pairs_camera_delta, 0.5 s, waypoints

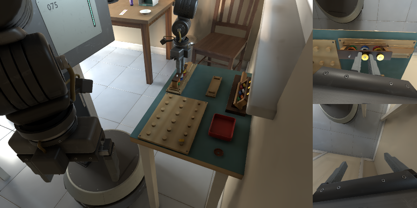R -133 123 348, 5 75 66, 100 -3 -4, 110. L 117 -171 963, 6 75 66, 58 -56 59, 19. Camera 588, -5 -75 -66

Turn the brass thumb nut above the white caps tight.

R: position x=+1 y=+0 z=+0 | L: position x=+0 y=+0 z=+0 rotation rx=+0.3 ry=+3.1 rz=+2.8 grip=-8
